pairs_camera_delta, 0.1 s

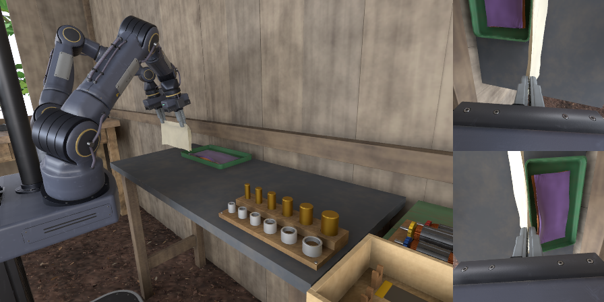R -190 -118 1154, 24 89 39, 73 -43 53, 2. L -309 -149 1292, 24 89 39, -73 43 -53, 2. Base. Camera 359, -6 -96 -26

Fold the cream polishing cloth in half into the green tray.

R: position x=+24 y=-2 z=-2 rotation rx=+1.5 ry=-0.1 rz=-2.1 grip=-2 | L: position x=+24 y=-2 z=-2 rotation rx=+1.8 ry=+0.3 rz=-1.6 grip=-2 | base forward=+0 left=+0 turn_left=+0.0
